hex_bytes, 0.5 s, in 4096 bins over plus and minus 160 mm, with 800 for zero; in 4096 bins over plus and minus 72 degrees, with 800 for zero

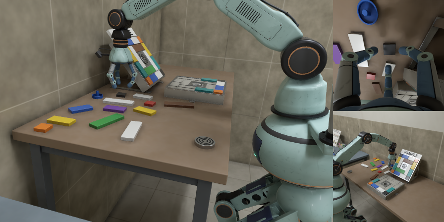R -172 273 1004, 1 100 0, 57 0 82, 54, tips 0 -35 147, 31 18 147, -30 17 146. Base. Camera 328, 2 36 93, 100 -6 0

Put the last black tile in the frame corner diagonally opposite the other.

7FD82CA038007FF7E49E0800800800800800800800800800800800800
